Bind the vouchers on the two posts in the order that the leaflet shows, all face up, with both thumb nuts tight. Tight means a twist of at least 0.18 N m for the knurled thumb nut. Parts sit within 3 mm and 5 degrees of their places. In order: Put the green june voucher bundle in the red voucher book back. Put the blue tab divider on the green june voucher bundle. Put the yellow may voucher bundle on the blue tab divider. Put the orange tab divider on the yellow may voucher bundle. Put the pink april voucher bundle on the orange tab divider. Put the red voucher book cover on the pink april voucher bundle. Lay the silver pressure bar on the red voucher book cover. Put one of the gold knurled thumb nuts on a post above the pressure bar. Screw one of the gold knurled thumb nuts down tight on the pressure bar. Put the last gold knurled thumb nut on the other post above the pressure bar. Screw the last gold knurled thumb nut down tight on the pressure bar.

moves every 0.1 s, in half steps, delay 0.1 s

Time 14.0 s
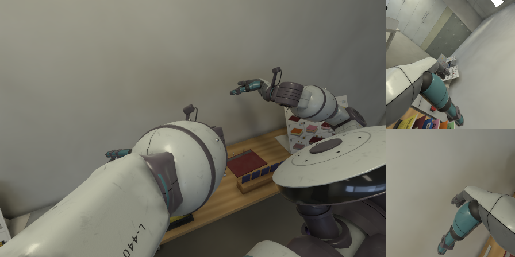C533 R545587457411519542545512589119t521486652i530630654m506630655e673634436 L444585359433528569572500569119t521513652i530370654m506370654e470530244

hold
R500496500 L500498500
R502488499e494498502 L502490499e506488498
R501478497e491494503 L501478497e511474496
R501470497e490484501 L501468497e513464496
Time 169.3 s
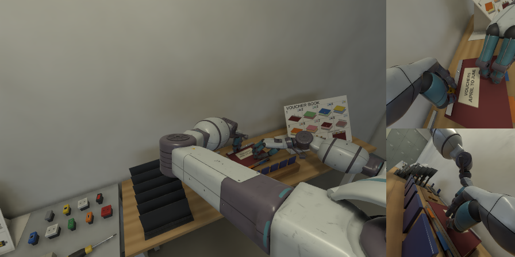C533 R575690446444582513420442519003t522548653i533571655m509572654e699657353 L550687468499600501448500414012t521462653i535430655m509429654e478594356

Rt499485503 L499512496497538499500
L499512496497520499500
hold
Rt498485503
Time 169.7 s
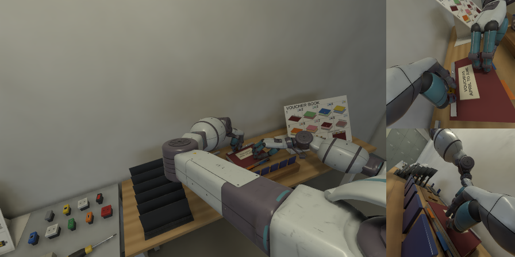C533 R575690446444582513420442519004t522547653i533571655m509572654e699657353 L550687468501600501428501431012t521463653i535430655m509429654e480599356

Rt498484503
L499508496
L499498496
L499494496
Rt498483503
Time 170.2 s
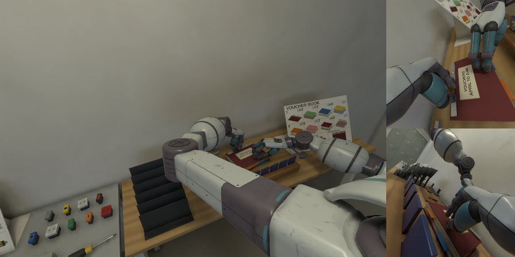C533 R575690447444582513421442519005t522547653i533571655m509572654e699657353 L550687468501600500428501431012t521463653i535430655m509429654e479599356

hold
Rt497483502
hold
hold
Rt497485503
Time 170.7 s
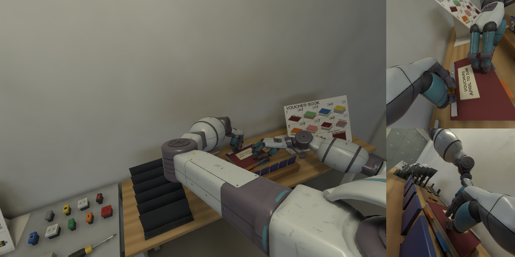C533 R575690447444582513421442519007t522545653i533571655m509572654e699657353 L550687467501600500428501431013t521463653i535430655m509429654e479599355

Rt496485503 Lt502485496i497510496m499508497
Lt500499500i500501500m500501500
Rt496486503 Lt500501500i500499500m500499500
hold
Lt500500499i500499499m500500499
Lt500501499m500500499
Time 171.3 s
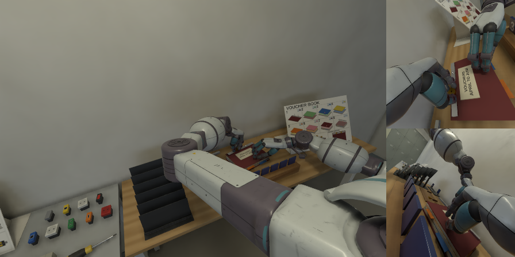C533 R575690446444582513421442519007t522545653i533571655m509572654e699657353 L550686467501600500428501431017t521465653i535428656m509427655e479599355

Lt500504500i500496500m500496499
Rt497486503 Lt500507500i499490499m500489499
Lt500509501i499486500m500484500
Lt500510500i499486499m500486500
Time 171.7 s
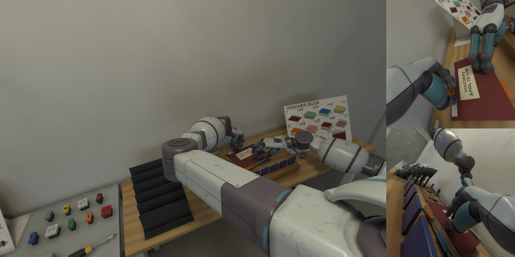C533 R575690446444582513421442519006t521545653i533571655m509572654e699657353 L550686467501600500428501431028t521469653i535422655m509420654e479599355

Rt497486502 Lt500510500i499487500m500489500
Lt500511500i499489500m500491500
Lt500511500i500489500m500491500
Lt500512500i500489500m500490500
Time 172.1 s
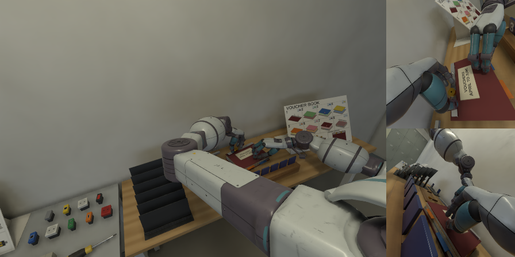C533 R575690446444582513420442519006t521546653i533571655m509572654e699657353 L550686467501600500428501431056t521482653i534406655m509405654e479599355

Lt501512500i500489500m500489500
Lt501512500i500489500m500489500
Lt500511500i500489500m500489500
Lt500509500i500490500m500490500
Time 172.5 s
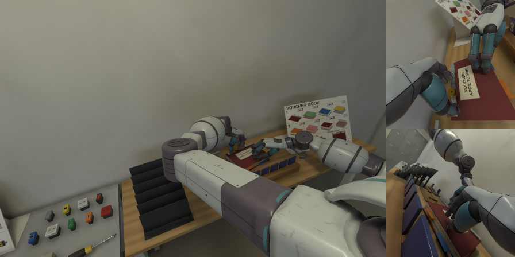C533 R575690446444582513420442519006t521546653i533571655m509572654e699657353 L550686467501600500428501431084t522496653i534392655m509392654e479599355

Rt498486503
Lt500501500
Lt500498500
hold
hold
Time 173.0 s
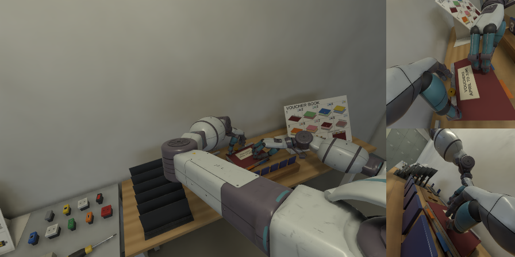C533 R575690446444582513421442519006t521546653i533571655m509572654e699657353 L550686467501600500428501431097t521501653i534384655m509384654e479599355

L499500503
L499494503
L499486503500504500500
L501482502502506499500
Rt499486503 L503482503501506497500e496492499
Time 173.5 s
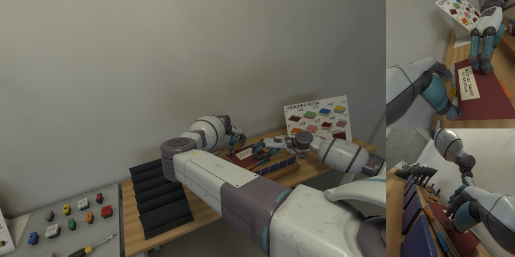C533 R575690446444582513421442519006t521546653i533571655m509572654e699657353 L550683467501600501426501432097t521501653i534384655m509384654e478598355

L504488507501506497500e501496502
L504496507501506497500e505504503
L504504507501506497500e506510500
Rt499485503 L504504507501506497500e506510500
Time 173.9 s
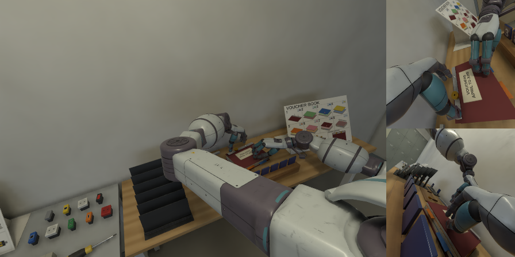C533 R575690446444582513421442519006t521546653i533571655m509572654e699657353 L551681468502600502423503436097t521501653i534384655m509384654e479598355

L504504505501506496500e504512501
L504504505501506497500
L504506505501506497500
L504504507503506497500
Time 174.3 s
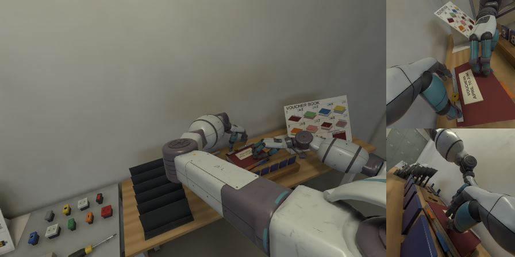C533 R575690446444582513421442519006t521546653i533571655m509572654e699657353 L552682469504600503421505439097t521501653i534384655m509384654e480600356

L503504508501506497500
L504502507
L504504507500500500500
L506504506
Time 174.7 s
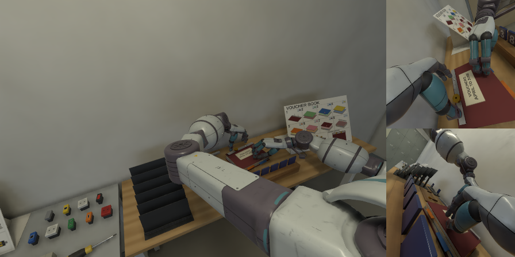C533 R575690446444582513421442519006t521546653i533571655m509572654e699657353 L553682470506600504419507442097t521501653i534384655m509384654e482602356

Rt499485503 L506504506
L504504507
L504504507
L504504507
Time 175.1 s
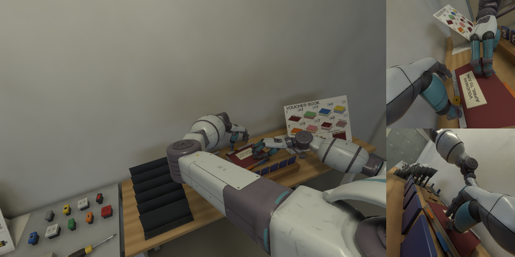C533 R575690446444582513421442519006t521546653i533571655m509572654e699657353 L554683471506600504419507442097t521501653i534384655m509384654e483602357

L503504508
L503504508
L504506505
Rt500485503 L503514503
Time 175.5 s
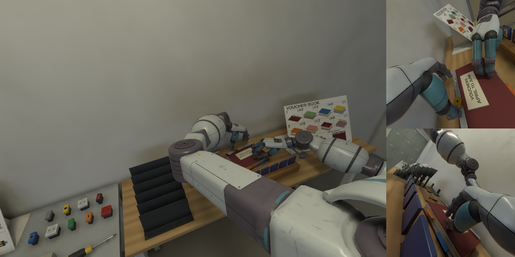C533 R575690446444582513421442519006t521546653i533571655m509572654e699657353 L555683473506600504419507442097t521501653i534384655m509384654e484603358

L501520502
L501522502
L499518503
L499514503
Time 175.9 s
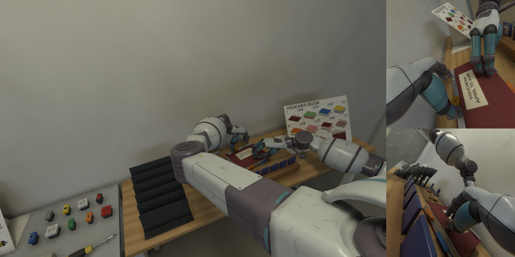C533 R575690447444582513421442519006t521546653i533571655m509572654e699657353 L555687473506600504419507442097t521501653i534384655m509384654e486605358

L499510503
L500508500
Lt500499501
hold
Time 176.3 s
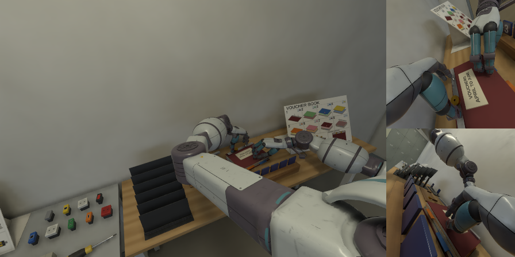C533 R575690446444582513421442519006t521546653i533571655m509572654e699657353 L555687473506600504419507441097t521501653i534384655m509384654e486605358

Lt500498501
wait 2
L501502504t501499500
Rt500484503 L504498507
L509498520
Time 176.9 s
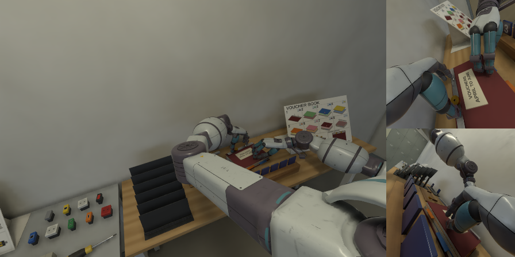C533 R575690446444582513421442519006t521546653i533571655m509572654e699657353 L556687473505600504419506441096t521500654i534384655m509384654e487605359

L513498534e535498522
L520502535
L527500529t500497500
L532502515t501494500
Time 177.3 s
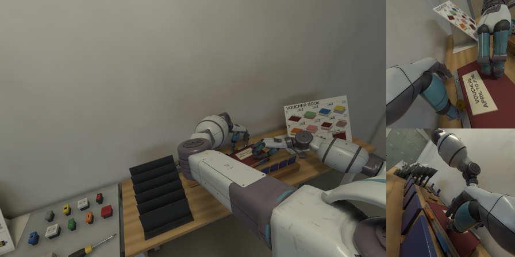C533 R575690447444582513420442519006t522545653i533571655m509572654e699657353 L557687478506600504419507442100t521505653i534384655m509384654e492605362

L534502506t503493501
Rt499485502 L534502493t506494501
L528502482t507496501
L515502474t508500501
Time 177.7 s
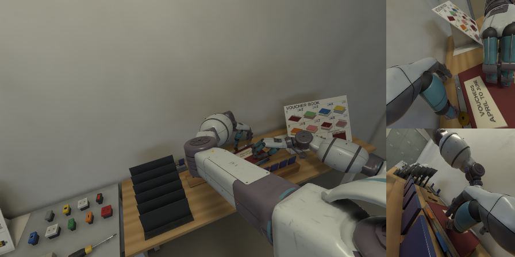C533 R575690447444582513420442519006t522545653i533571655m509572654e699657353 L565687479506600504419507442092t517496653i534384655m509384654e496606364

L501502472t504502500e468488487
L491502473t500504500
L482504477
Rt499486503 L472504486t498508499
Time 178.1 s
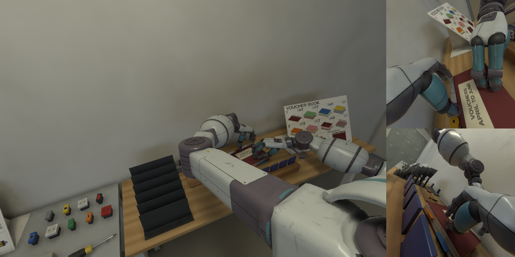C533 R575690447444582513421442519006t522545652i533571655m509572654e699657353 L566686474506600505419507442089t524494654i534384655m509384654e491604362

L467504496t497508499
L467504509t495508499
Rt499486504 L471504520t492507499
L482504529t491503499
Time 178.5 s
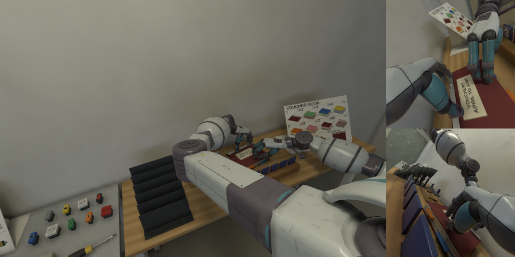C533 R575690446444582513421442519006t521545652i533571655m509572654e699657353 L559687473506600504420507441099t527504653i534384655m509384654e487605359

L496504533t492499499
Rt499487503 L511502532t495497500
L519502525t498495500
L527502516t501494501
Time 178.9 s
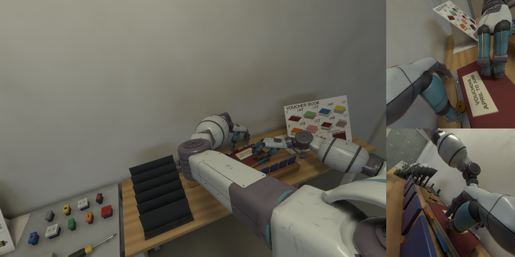C533 R575690446444582513420442519006t522546653i533571655m509572654e699657353 L559687479506600504419507441101t516506652i534384655m509384654e494606363

L530502507t503494501e516494511
Rt498486502 L530502494t505494501e504490505
L526502483t507495502
L515504476t509497501
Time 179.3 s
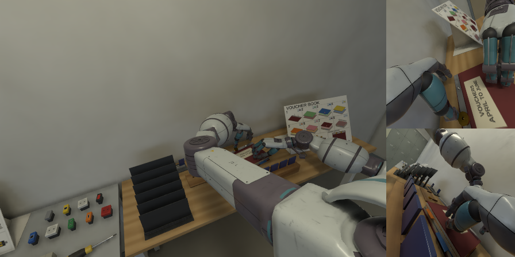C533 R575690447444582513420442519005t522546653i533571655m509572654e699657353 L564686479506600504419507442094t514498652i534384655m509384654e495605364

Rt498485502 L504504469t510501501
L491504472t507503500
L480502479t504505500
Rt498485503 L473504488t502507500
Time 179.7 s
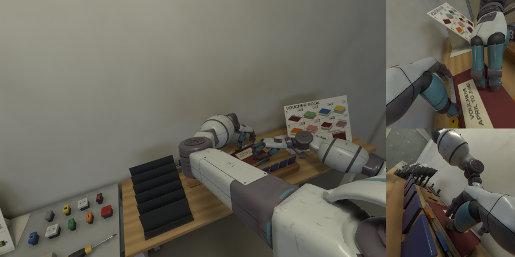C533 R575690446444582513421442519005t522546652i533571655m509572654e699657353 L566687474506600505419507442089t524494654i534384655m509384654e491604362

L470504497t498507499
L471504508t496505499
L475502519t493505499
L482502529t491503499
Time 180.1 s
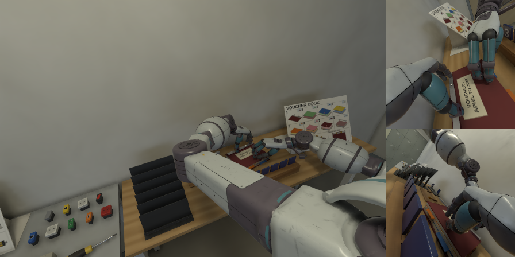C533 R575690446444582513421442519006t521545653i533571655m509572654e699657353 L559687472506600504419507441098t529502653i534384655m509384654e488605359

L494502534t491499500
L511502532t492496500
Rt499487503 L521502527t495493501e534496520
L529502518t498492501e527494518
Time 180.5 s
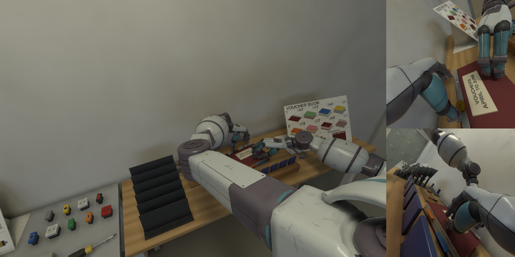C533 R575690446444582513420442519006t521545653i533571655m509572654e699657353 L558687478506600504419507441103t518507652i534384655m509384654e494606363

L530502509t502491502
L532504494t504492501
L526502483t507495501
L513502477t508499501
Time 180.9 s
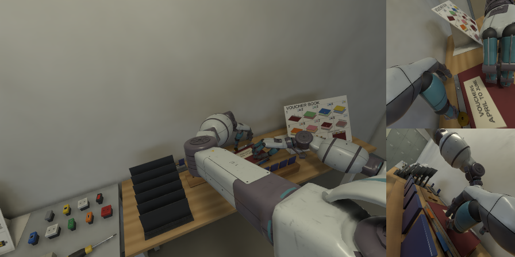C533 R575690447444582513421442519005t522546653i533571655m509572654e699657353 L565687479506600504419507442092t515496653i534384655m509384654e495605364

L506502473t507502500
L501502483t503504500
Lt502506500
Lt500506500
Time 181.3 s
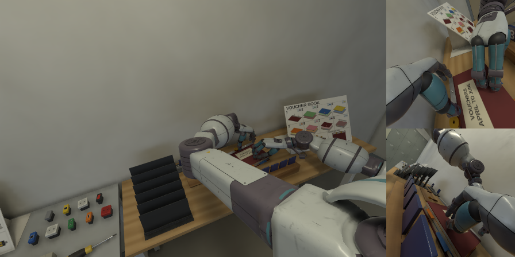C533 R575690446444582513421442519005t521546653i533571655m509572654e699657353 L566687474506600504419507442092t523496654i534384655m509384654e492605362

Lt499505499
Rt499485503 L498502501t498505499
L489502493
L480502485
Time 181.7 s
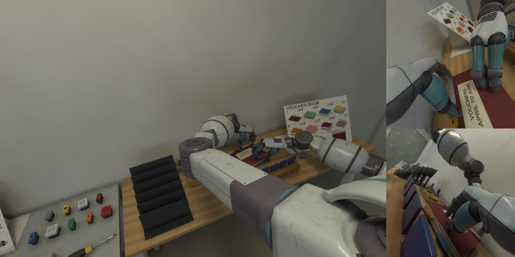C533 R575690446444582513421442519005t522546653i533571655m509572654e699657353 L566687474506600504419507441094t524499654i534384655m509384654e492605362

L473502488t497505499
L467502496t496505499e482494491
L468502511t494505499
L473502521t493504499
